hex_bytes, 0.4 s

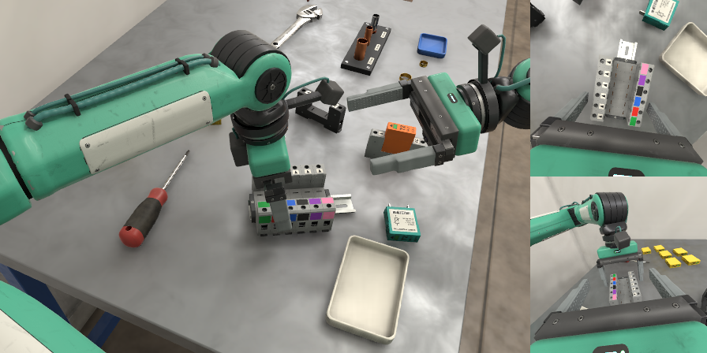R 148 390 441, -96 25 -11, -11 0 99, 110. L 37 496 430, 20 98 2, 12 0 -99, 110. Camera 544, 3 74 68, 100 -4 0

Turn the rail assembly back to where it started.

8087FE7FB8008008000007F680683280080080000E
